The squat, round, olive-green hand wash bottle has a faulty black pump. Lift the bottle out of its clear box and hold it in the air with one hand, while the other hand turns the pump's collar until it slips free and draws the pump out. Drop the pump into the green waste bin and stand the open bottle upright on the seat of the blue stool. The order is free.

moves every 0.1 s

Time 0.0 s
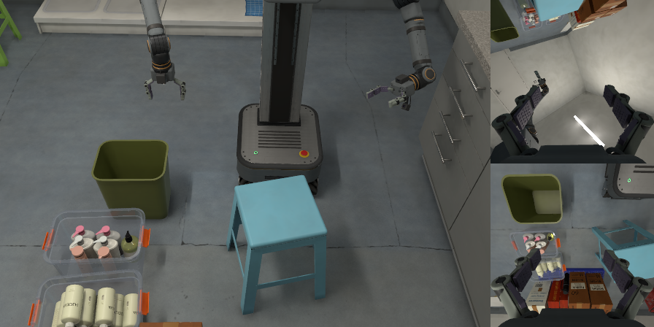C547 R429773589500600500600500497106e416676659 L623771585414510449545468417106e655713673

R500499501500500500460 L500499501
R495497496498504501460 L499497498498501498500
R487493489496510502460 L497493495494503495500
R476488479493519503500e500500498 L495488489489505491500
R467483471491526504460e501510502 L492483484484508487500
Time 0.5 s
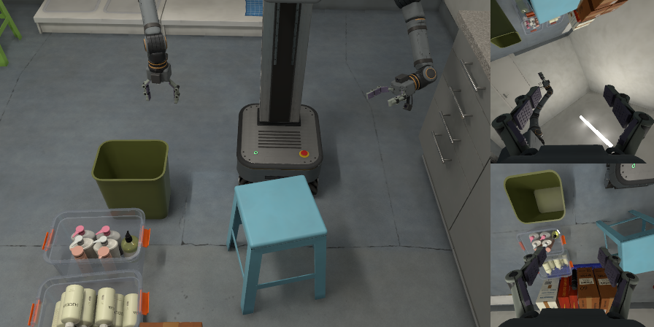C547 R424771585497600496599502484085e415675658 L622769583413511452540459418106e655712672

R459479466488533504460e502515503 L490479480480510484500
R453475464487539504464e502517502 L488476477477511481500
R450473464485543503500e503517500 L488475475475512480500
R450472465484545501500 L488474474474512479500
R452472469484545500500 L488473473474512479500
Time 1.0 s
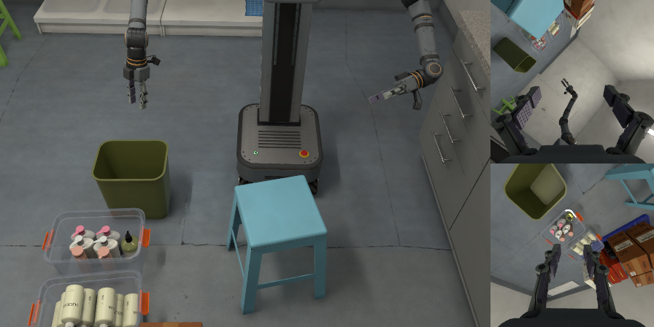C547 R405761570487597481573496432042e417682659 L617759572410522461510425434106e660709666

R453472472484545498500 L488473473474512479500
R456473476484545496500 L488473473474512479500
R458475478484544495500 L488473473475512479500
R462477481484544494500 L488473474475512479500
R464478483484543492500 L488473473474512479500
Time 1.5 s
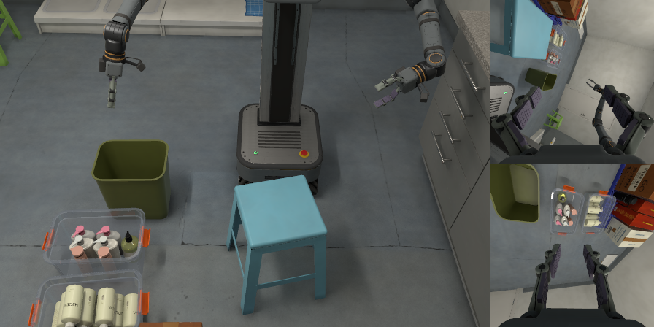C547 R387750559479593471517475405042e419690655 L612748560413537467474409467106e662706658

R468480484485543491500 L488473473474513479500
R470481485485543490500 L488473473474513479500
R475484486486543488500 L489473473474512479500
R478486487485542487500 L489473472474512479500
R482487487486542486500 L488472472473512479500
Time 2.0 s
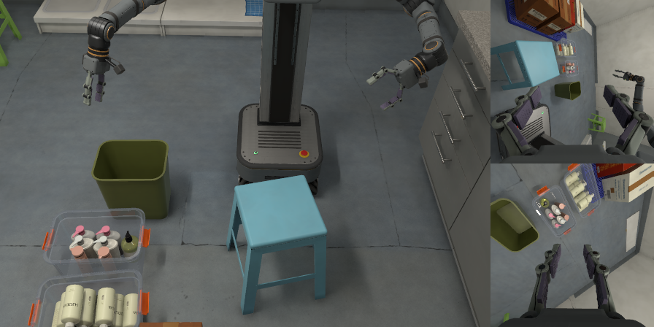C547 R376744553476591467459460418042e422696647 L607738549420549466446416505106e660709650

R484488486486542485500 L488472472473513478500
R489489484487541484500 L488472471472513478500
R493491483488541483500 L488471470472513478500
R498491482488540482500 L487470470472513478500
R502491481489540480500 L487470470472513477500
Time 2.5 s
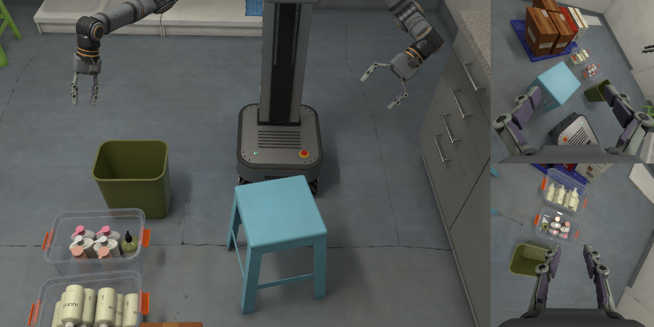C547 R371740546478591465413465465042e426698635 L602727537430559459428448546106e651716637

R506491480490538480500 L488471471472513477500
R509491480492535481500 L488472472473512478500
R511491481493530484500 L490475476477511481500
R512491484495525486500 L492479480481509485500
R509493490497517490500 L495485487487506490500
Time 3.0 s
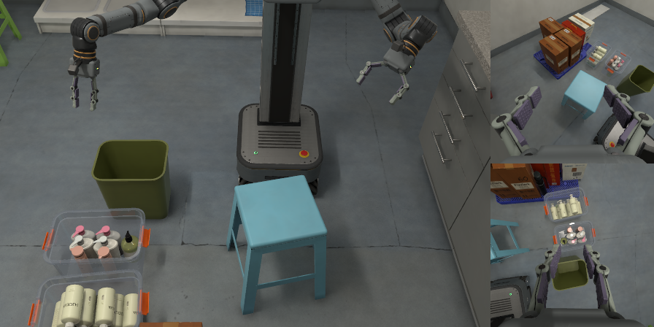C547 R374737537486592464402492518042e431695624 L597715524442562448430495572106e639720624

R506495495498509495500 L498491493
L500496498497500498500
hold
hold
hold
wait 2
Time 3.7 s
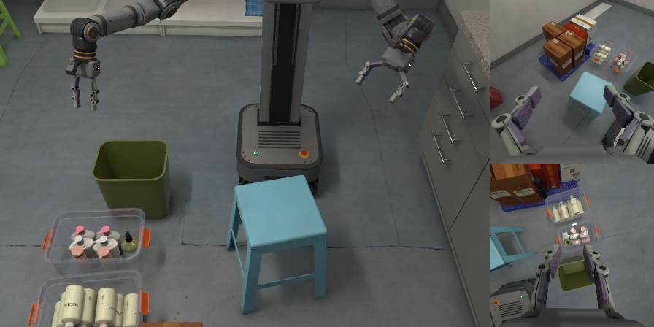C547 R375736536486592463403495523042e432695622 L596714523443562446431500572106e637721623

R502497502 L502499502
R502497503
hold
L501499502
hold
hold
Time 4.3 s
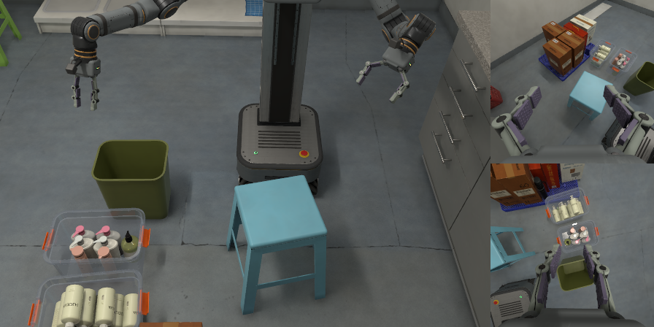C547 R375736537486592463403495523042e431695622 L596714523443562446431500572106e638721623

R501499501 L501500501
R501501501e502502497 L501502501e498503498
R501505501e502506497 L501506501e498507498
R501510501e501511497 L501510501e498512498
R501514501e501515497 L501514501e499516498
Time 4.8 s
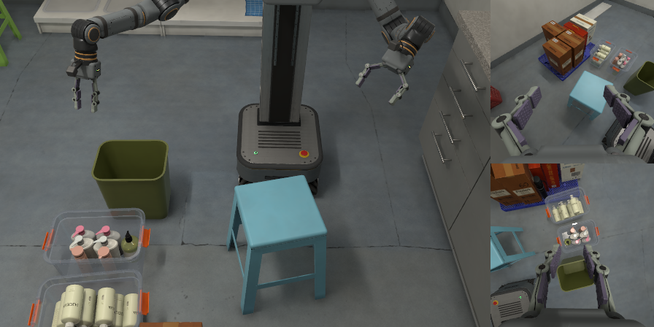C547 R375738537486592463403495523042e431697622 L596716523443562446431500572106e637723623

R501517501e501519498 L501518501e499519498
R501521501e501522498 L501522501e499523499
R502524502e501525498 L501526501e498526499
R501529502e502527498 L501529501e498528500
R501531501e502528498 L501531501e498529501
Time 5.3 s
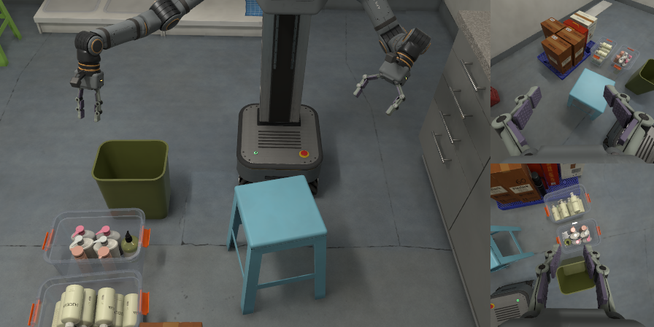C547 R375749537486592463403495523042e431706622 L596727523443562446431500572106e637732623

R501530501e502527498 L501530501e498528500
R501526501e501526498 L501528501e498527500
R501524502e501525498 L501526501e498526499
R501522502e501524498 L501523502e499525498
R501523501e501525498 L501524502e499526498
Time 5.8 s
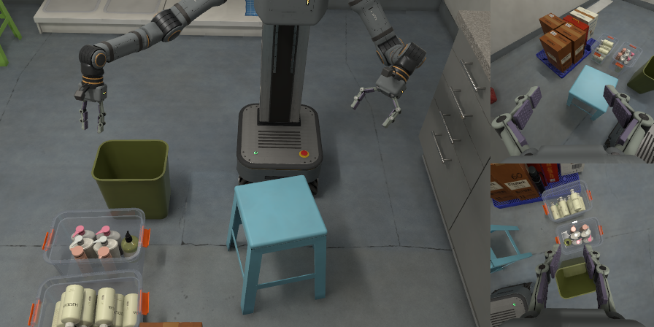C547 R375761537486592463403495523042e432717622 L596739523443562446431500572106e637743624

R501524501e501526497 L501524501e499527498
R501526501e501527497 L501527501e498528498
R501527501e501527498 L501527501e498528499
R501526501e501526498 L500526501e498527499
R501524501e501525498 L500525501e498526499
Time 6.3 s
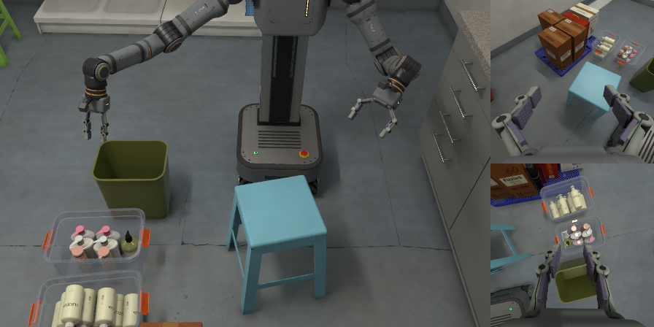C547 R375772536486592463403495523042e432729622 L596750523443562446431500572106e637755624

R501523501e501525498 L501524501e498525498
R501523501e501525498 L501524501e499526498
R501523501e501526498 L501524501e499526498
R501525501e501526498 L501526501e498527499
R501525502e501526498 L501526501e498527499
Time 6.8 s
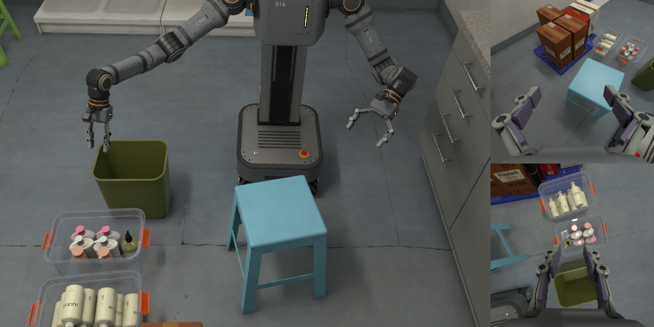C547 R375783536486592463403495523042e432740622 L596761523443562446431500572106e637766624

R501525502e501526498 L501526501e498527499
R501524501e501526498 L501525501e499527498
R501526501e501527498 L501526501e498527499
R501525501e501526498 L501526501e498527499
R501525501e501526498 L500526501e498526499
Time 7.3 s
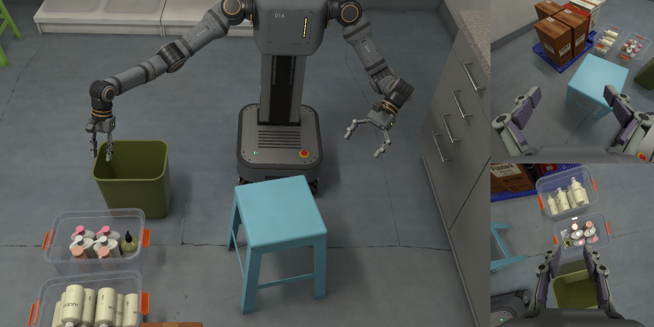C547 R375793537486592463403495523042e432751622 L596771523443562446431500572106e637777624

R501523501e501525498 L500525501e498526499
R501523501e501525498 L501524501e499526498
R501524501e501526498 L501525501e499526498
R501524501e501526498 L501524501e499526498
R501525501e501526498 L501525501e498526499
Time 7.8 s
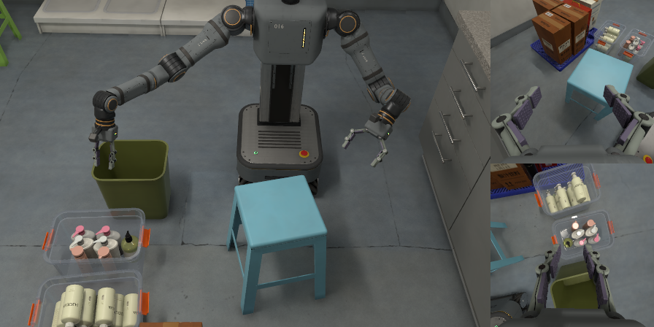C547 R375805537486592463403495523042e432762622 L596783523443562446431500572106e637788624

R501523501e501525498 L500524501e499526498
R501525501e501526498 L501526501e498527499
R501525501e501526498 L501526501e498527499
R501525501e501526498 L501525501e499526498
R501524501e501526498 L501525501e499526498
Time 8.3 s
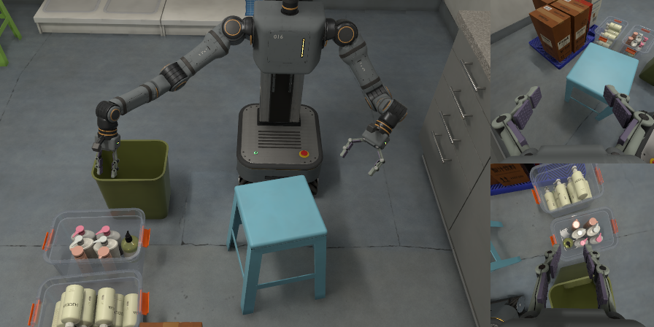C547 R375816537486592463403495523042e432773622 L596794523443562446431500572106e637799624

R501524501e501526498 L500525501e498527498
R500525501e501526498 L500526500e498527498
R500524501e501526498 L500525500e498527498
R501525501e501526498 L501526501e499527499
R501524501e501526498 L501525501e499526499
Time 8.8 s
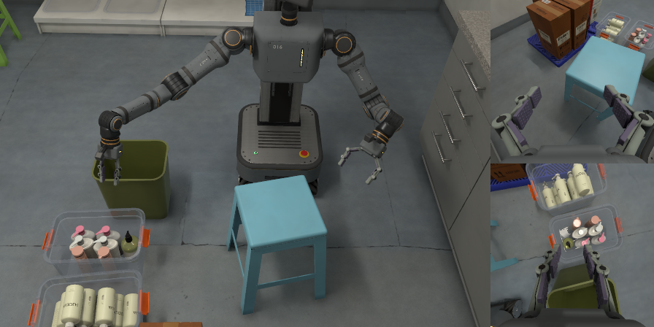C547 R375827537486592463403495523042e432784622 L596806523443562446431500572106e637810623

R501523501e501525498 L501523501e499525499
R501519501e500524498 L501519501e499524497
R501515501e500521498 L500516501e499521496
R501510501e500515498 L501511501e499516497
R500506501e501508498 L500507500e499509498
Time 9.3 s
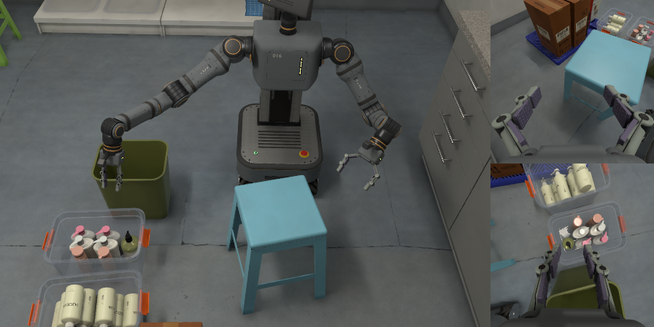C547 R375835537486592463403495523042e431794622 L596813523443562446431500572106e637820623

hold
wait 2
L501500501
R501501501 L501501501
R501505501e501506498 L501505501e499506499
R501510501e501512498 L501511501e499512499
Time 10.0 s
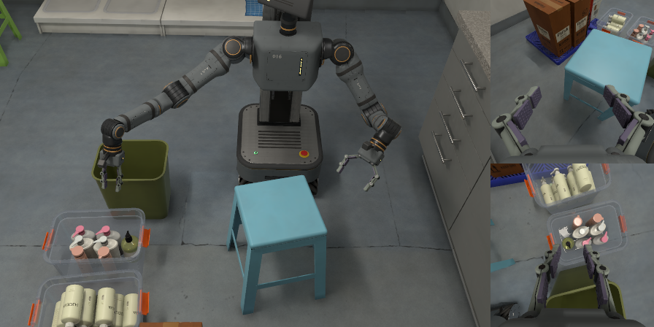C547 R375836537486592463403495523042e431795622 L596814523443562446431500572106e637821623

R501517500e501518498 L501517500e499519498
R501521500e501523498 L500522500e499523499
R501527501e501526498 L500527501e498526500
R501530501e501527499 L500531501e498528502
R501529501e501527499 L501530501e499527502
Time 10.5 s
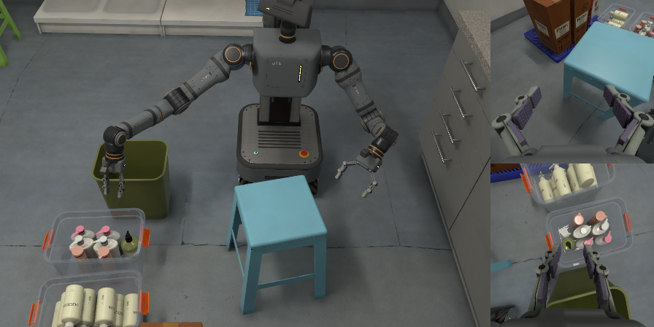C547 R375846537486592463403495523042e432804622 L596824523443562446431500572106e637830623

R500526501e501526498 L501528501e499527500
R500525501e501526498 L501526501e499527499
R500525501e501526498 L500526501e499527499
R501524501e501526498 L500525500e499526499
R501523501e501525499 L500524500e499526499
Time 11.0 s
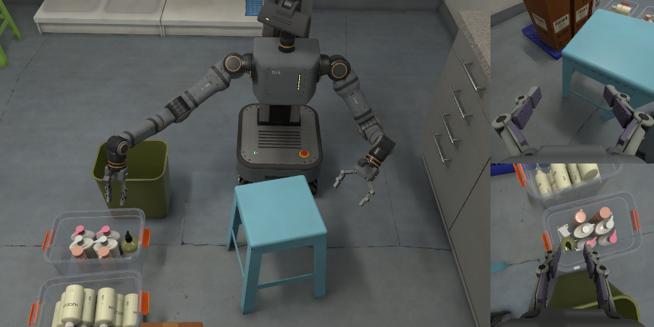C547 R375857537486592463403495523042e432816622 L596835523443562446431500572106e637842624

R501524501e501525499 L501525500e499526499
R500524501e501525498 L501524501e499526499
R500524500e501526498 L501524501e500526499
R501525500e501526498 L500525501e499527499
R501524500e501526498 L500525501e499526499
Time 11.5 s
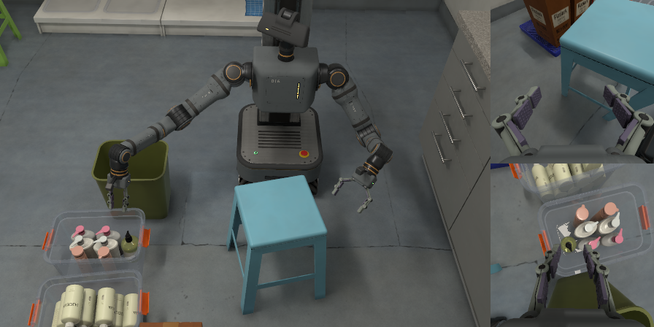C547 R375869537486592463403495523042e432826622 L597847523443562446431500572106e637853623

R501525501e501526499 L500526500e499526499
R500523501e501525499 L501524500e499526499
R500525501e501526499 L501526500e499526499
R500524501e501526499 L500525501e499526499
R501524501e501526499 L500525501e499526499
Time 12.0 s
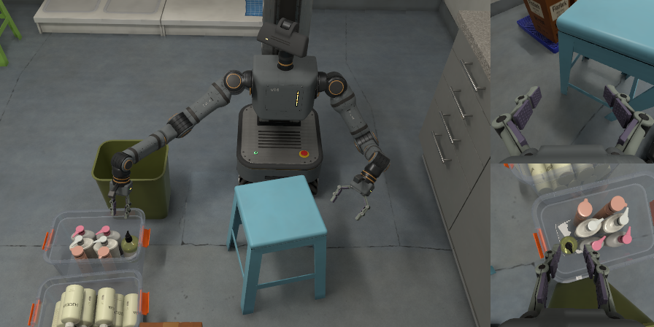C547 R375880537486592463403495523042e432837622 L597858523443562446431500572106e637864623

R501523500e501525499 L500524501e499526499
R501524500e501525498 L501524501e499526499
R500524500e501526498 L501525500e499526499
R500524501e501526499 L500524500e499526499
R500521501e500525499 L500522500e499525498
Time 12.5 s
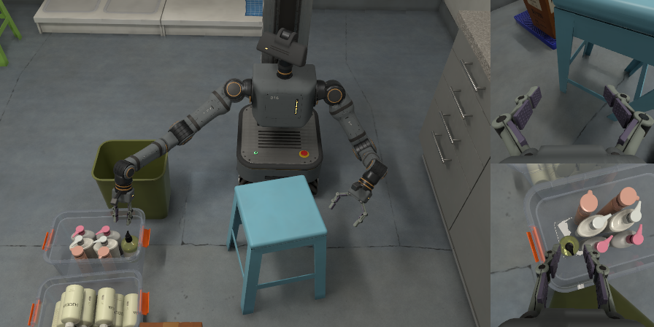C547 R375891537486592463403495523042e432848622 L597869523443562446431500572106e637874623

R500516501e500522499 L500516501e500522497
R501510500e500515498 L500510501e500515497
hold
L501501500
hold
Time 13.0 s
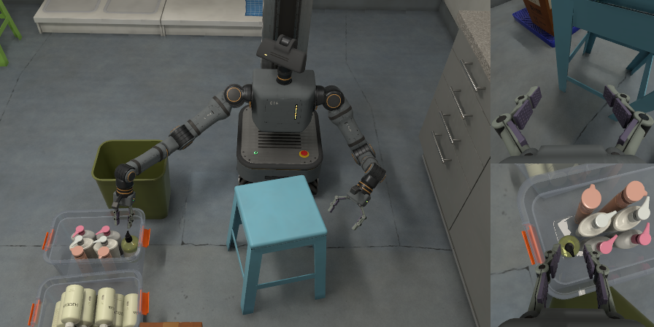C547 R375895537486592463403495523042e432854622 L596873523443562446431500572106e637880623

hold
R500499501
hold
R500503501
R501514502500500499500
R502528503501499497500
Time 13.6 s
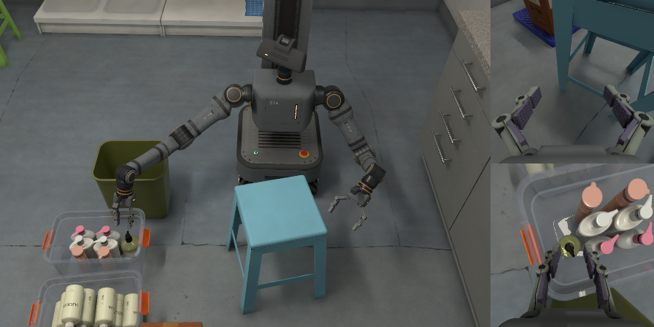C547 R375897537486592463403495523042e432855622 L597873523443562446431500572106e637880623

R501541504
R501546503501499497500
R501545502
R501538500
R500529500
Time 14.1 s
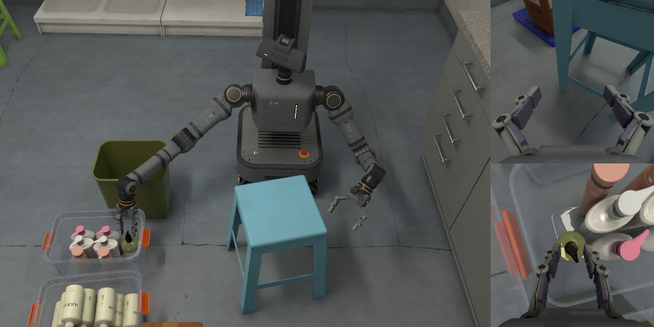C547 R376915538490593464402498522042e434856619 L597873523443562446431500572106e637880623

R500521500
R500518501
R500514501
hold
R501503500
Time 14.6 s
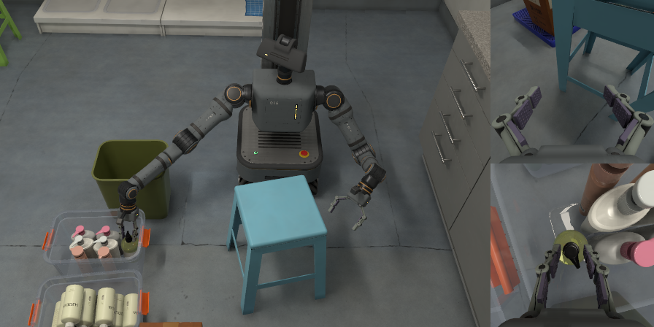C547 R376923538490593464402498522042e436855616 L597873523443562446431500572106e637880623

hold
hold
R501501500499500500460
R501501500499500500460
R500501500499500500460
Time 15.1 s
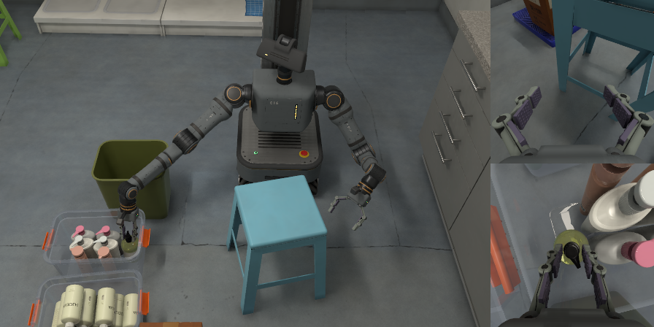C547 R376923538491593465402498522031e436854615 L597873523443562446431500572106e637880623

R500501500499500500464
hold
hold
hold
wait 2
R500499500 L499497500
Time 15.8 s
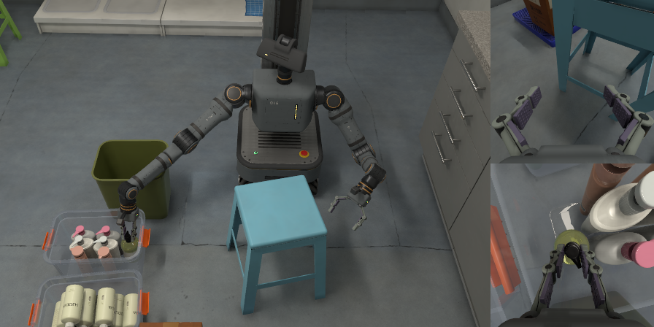C547 R376923538491593465402498521028e437854615 L597873523443562446431500572106e637880623

R500495500e500498502 L499493500e499495499
R500490500e500493502 L500489500e499490499
R500484500e500486501 L501484501e500485500
R499477500e500481501 L501481501e500481501
R499473500e500477501 L500477501e499478500
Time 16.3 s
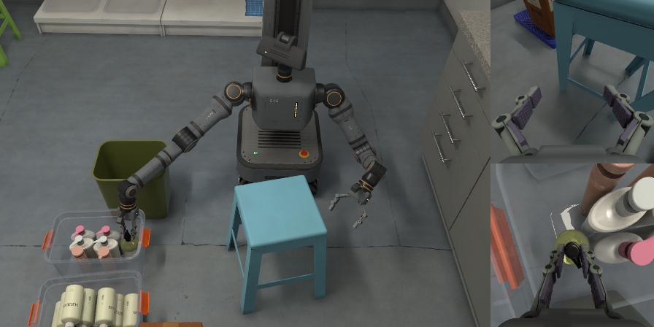C547 R376920538491593464402499522028e436851616 L596869523443562446431500572106e637876623

R500468500e499478503 L500473501e499475499
R500465501e498479505 L500470501e499474498
R500464501e498479505 L501469501e499473497
R501467501e499477503 L501472500e499474498
R501470500e500475501 L501473500e499474499
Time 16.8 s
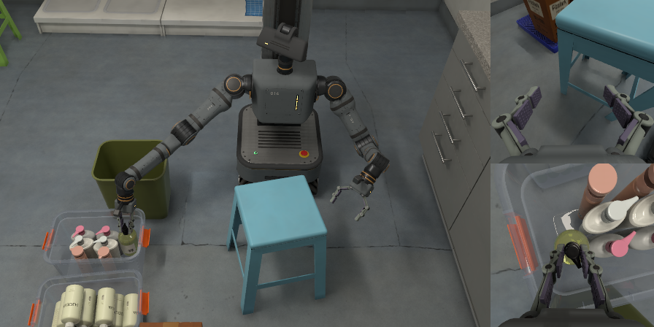C547 R376907538491593464402498522028e436841617 L596857523443562446431500572106e638865622

R501471500e500475500 L501474500e499475499
R500472500e500475499 L501475501e499475500
R500473501e500475500 L501476501e499476500
R500472501e500475500 L500476501e499476500
R501472501e500475500 L500475501e498475500
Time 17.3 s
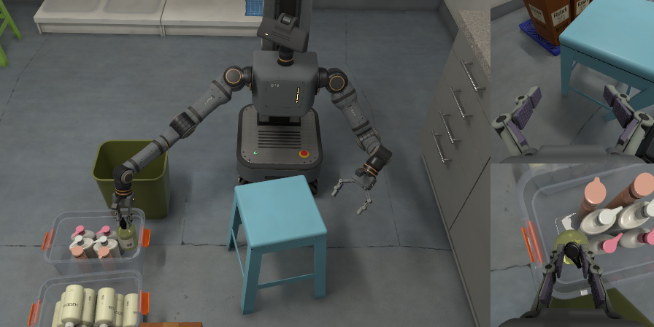C547 R376897538491593464402499522028e436831617 L596846523443562446431500572106e638855622

R501470500e500474500 L500473501e499474500
R501471500e501474499 L501474501e499474500
R500471500e500474499 L501474501e499475499
R500472501e500476500 L501475500e499476499
R500472501e500476501 L501475500e499476499
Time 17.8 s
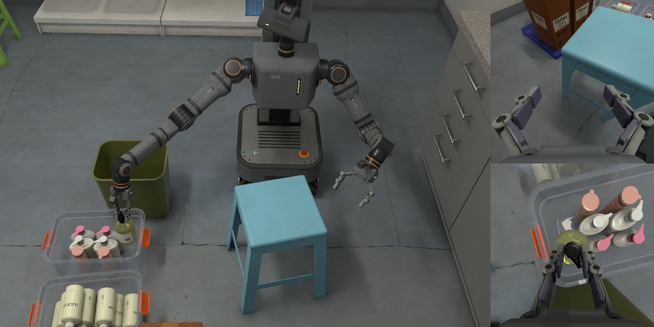C547 R376886538491593464402499522028e436820617 L596836523443562446431500572106e638844622

R501471501e500476501 L501474500e499475499
R501471501e500475500 L501474501e499475500
R501471501e500475500 L501474501e499475499
R500471501e500475500 L500474501e499475499
R500473501e501475499 L500475501e498476500
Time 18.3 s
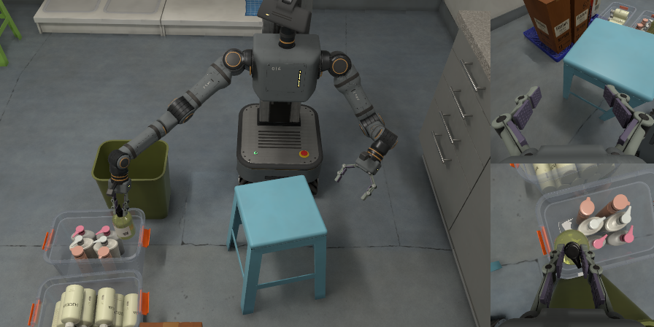C547 R376875538491593464402499522028e436810617 L596825523443562446431500572106e638833622

R500472500e501474499 L501475501e498476500
R501472500e501475499 L501475501e499476500
R501471500e500476500 L501474501e499475499
R501473501e500476500 L501476501e498476500
R501473501e500476500 L501476501e498476500
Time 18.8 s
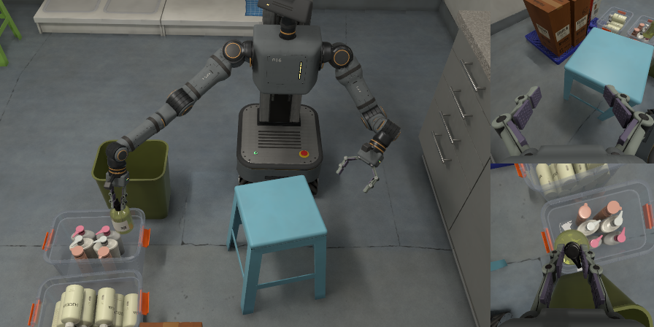C547 R376865538491593464402498522028e436799617 L596815523443562446431500572106e638823622

R501473501e500475500 L501476501e498476500
R501470501e500475500 L501473501e498475499
R501470501e500475500 L501473501e498475499
R501471501e500475500 L501474501e498475499
R501471501e500475500 L501474501e498475499
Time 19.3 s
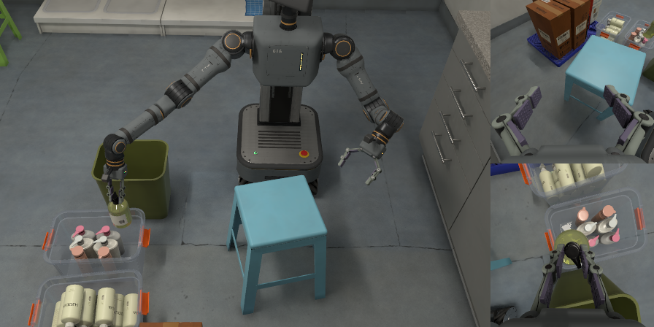C547 R376855538491593464402499522028e436789617 L596804523443562446431500572106e638813622

R501472501e501474499 L501475501e498475499
R501471501e500474499 L501474501e498475499
R500471501e500474499 L501474501e498475499
R501471501e500475500 L501474501e498475499
R501470501e500474500 L501473501e498475499
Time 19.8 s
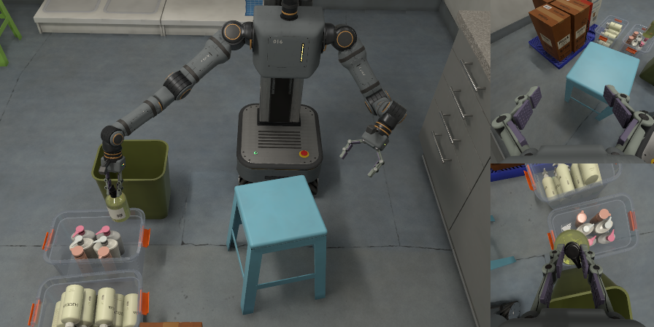C547 R376844538491593464402499522028e436778617 L596794523443562446431500572106e638802622

R501470501e500474500 L501473501e498474499
R501471501e500473499 L501474501e498475499
R501471501e500474499 L501474501e498475499
R501472501e501474499 L501475501e498475499
R501471501e501474499 L501475501e498475499
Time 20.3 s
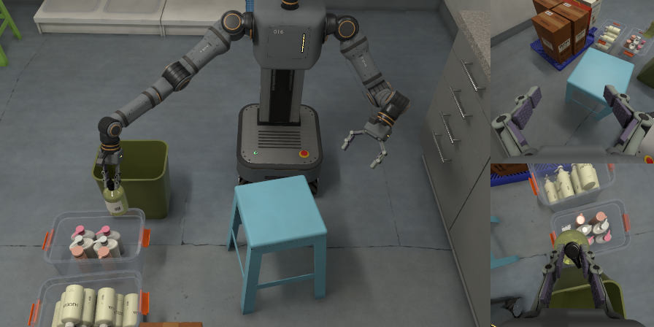C547 R376833538491593464402499522028e436768617 L596783523443562446431500572106e638791622

R501473501e501473498 L501476501e498475500
R501475501e501472497 L501478501e498476501
R501478501e502474496 L501481501e498478501
R501482501e501480497 L501485501e498483501
R501487501e501486497 L501489501e498489499
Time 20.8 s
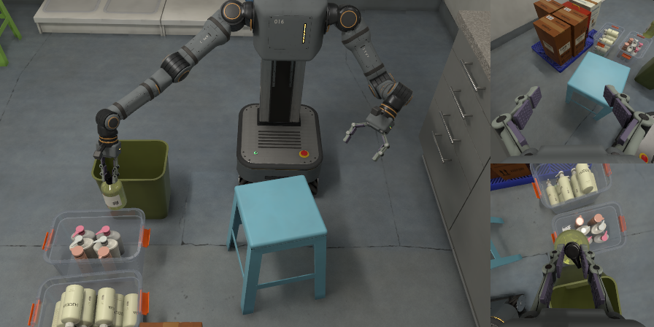C547 R376825538491593464402499522028e436757616 L596775523443562446431500572106e637782623

R501491501e501493498
Re501497498
hold
hold
R508487499499498500500
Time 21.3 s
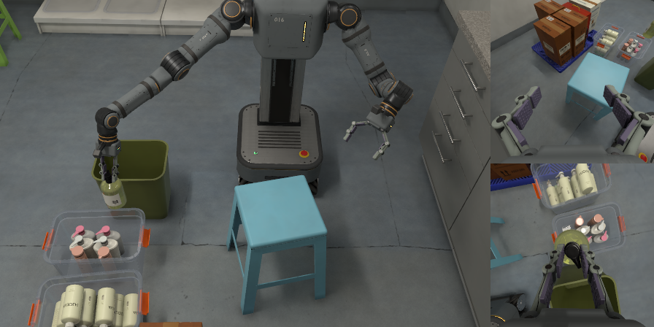C547 R376824538491593464402499522028e436755616 L596773523443562446431500572106e637780623

R517479497499496500500
R532473494499493500500
R544472493499491500500
R555472490500490500500
R561472489500489499500
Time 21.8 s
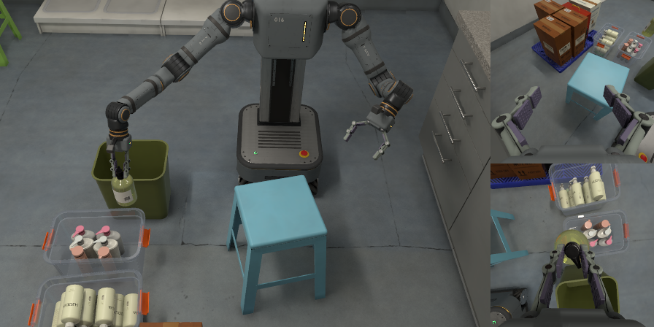C547 R391814534494593463401498511028e435764625 L596773523443562446431500572106e638780623

R565472487500489499500
R566473487499489499500
R567474487499489499500
R567475487499489499500
R567475488500489499500
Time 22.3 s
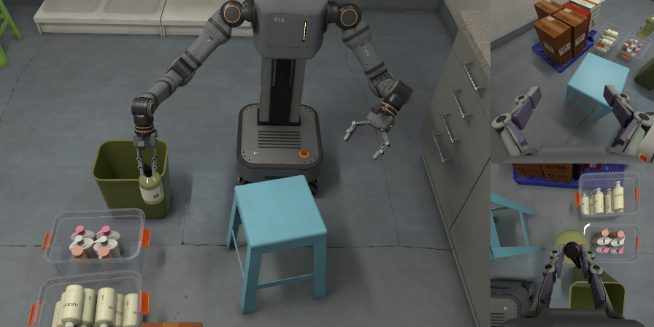C547 R415805529499593462400498497028e439770627 L596773523443562446431500572106e637780623

R567476487500490499500
R568476487500490499500
R568476487499491499500
R568476487499491499500
R568477488499492499500
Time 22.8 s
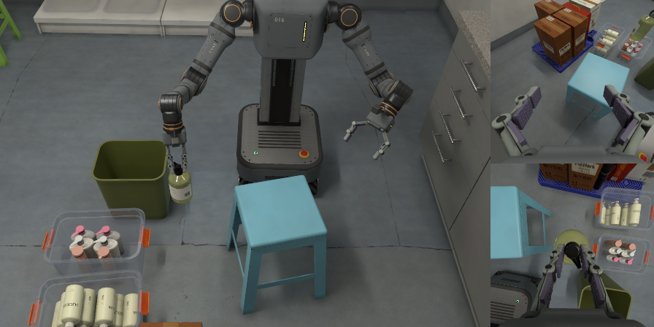C547 R446796523505593463402498482028e451776619 L596773523443562446431500572106e637780623

R568477488500492499500
R568477488500492499500
R567477488500492499500
R567478488499492499500 L499499501
R567479489499493499500 L489499501499502501500
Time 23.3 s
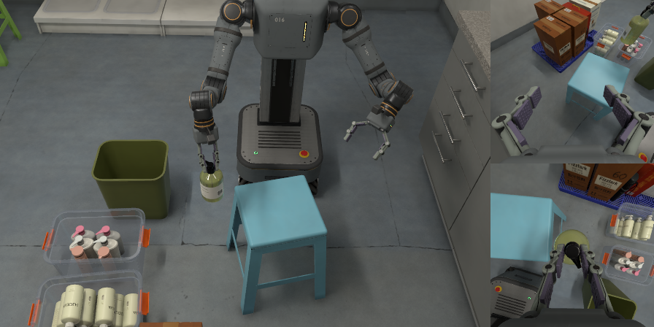C547 R472788518509593464404499472028e471778608 L596774523443562446431500572106e637781623

R568478489499493499500 L477500500
R567478489499493499500 L463501499498504502500
R567479490499494499500 L452503498498504503500
R567479490499494498500 L442504497497506503500
R566479491499494498500 L436505497497507504500
